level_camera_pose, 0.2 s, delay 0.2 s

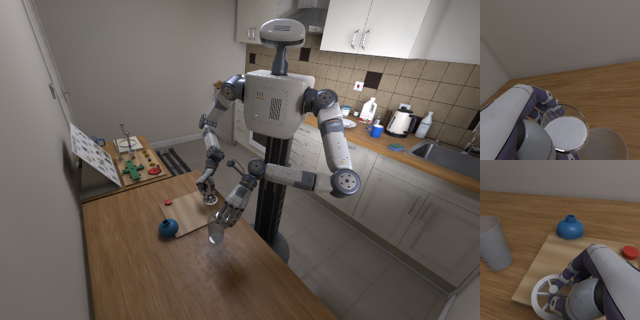R -113 689 821, 35 78 -51, -82 0 -57, 1, tips 15 35 124, 16 59 125, 6 44 65, -10 41 58, -21 41 52. L -32 601 602, -37 92 -15, 33 28 90, 55, tips 15 -11 125, 21 -81 125, 4 -81 125, -12 -77 122, -28 -77 109. Camera 1620, 2 50 87, 100 -5 0
R472672455535578449418500443001t500500500i500500500m500500500r500500500l500500500 L492650400463592485533528590055t500500500i500500500m500500500r500500500l500500500

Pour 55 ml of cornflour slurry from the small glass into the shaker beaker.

R472672455535578449418500443000t501507498i501494498m500500501r500500501 L492651400475593475536534587040t501485499i500508499m500505499r500501500
